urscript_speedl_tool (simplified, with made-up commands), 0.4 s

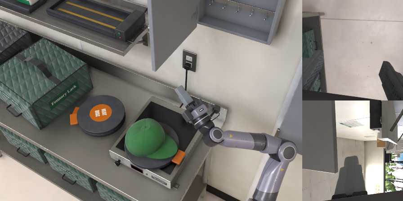R 58 888 811, -54 -43 73, -26 90 34, 0. L -249 1074 283, 0 100 0, -64 0 -77, 94. Camera 2297, -4 76 65, 100 5 0

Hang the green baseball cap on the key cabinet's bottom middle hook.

right: speedl(in_tool([0.009, 0.210, -0.125, -0.34, -0.25, 0.04]), a=5)
right: rq_move(214)
left: speedl(in_tool([0.000, 0.000, 0.000, 0.00, 0.00, 0.00]), a=5)
left: rq_move(0)
